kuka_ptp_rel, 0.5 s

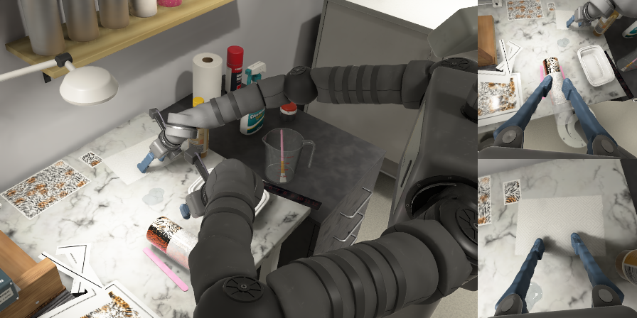R joints 71 13 -97 45 -146 62 52, 789 -182 71, 52 -17 -83, -31 -95 0, 60. L joints 112 54 -121 132 -135 51 -139, 501 129 287, 49 -38 -79, -61 -79 0, 22. Camera 201 778 1047, 23 -72 -65, -93 -35 6

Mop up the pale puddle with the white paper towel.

R: PTP_REL {A1 0.16, A2 1.39, A3 -0.72, A4 5.96, A5 -0.87, A6 -0.30, A7 -0.44}
